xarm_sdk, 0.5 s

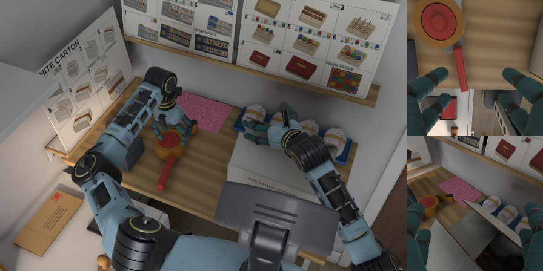R 566 144 1193, 67 60 -44, 69 -72 7, 112, tips 19 -66 131, 19 66 131, -19 66 131, -19 -66 131. L 530 425 1054, 7 -8 -99, 6 -99 8, 62, tips 19 39 131, 19 -39 131, -19 -39 131, -19 38 131. Base. Camera -211 -37 1993, 61 30 -74, 43 -90 -1
right.set_servo_cartesian([566.0, 144.2, 1193.0, 171.3, -63.5, 51.8])
right.set_gripper_position(850)
right.move_thumb(18.9, -66.5, 130.7)
right.move_index(18.6, 65.9, 131.2)
right.move_middle(-18.6, 65.7, 131.2)
right.move_ring(-18.6, -65.9, 131.3)
left.set_servo_cartesian([530.3, 425.2, 1054.3, 175.2, -3.5, 3.8])
left.set_gripper_position(471)
left.move_thumb(18.7, 39.2, 130.7)
left.move_index(18.6, -38.9, 130.7)
left.move_middle(-18.6, -38.7, 130.9)
left.move_ring(-18.6, 38.5, 131.3)
base.move(0.0, 0.0, 0.0)

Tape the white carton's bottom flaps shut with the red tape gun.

right.set_servo_cartesian([579.4, 150.6, 1195.4, 179.6, -67.1, 36.3])
right.move_thumb(18.9, -65.7, 131.0)
right.move_ring(-18.6, -65.9, 131.5)
left.set_servo_cartesian([522.0, 456.2, 1021.6, 180.1, 0.2, 11.3])
left.set_gripper_position(474)
left.move_thumb(18.7, 39.3, 130.7)
left.move_index(18.6, -39.1, 130.7)
left.move_ring(-18.6, 38.8, 130.6)
base.move(0.0, 0.1, 0.0)
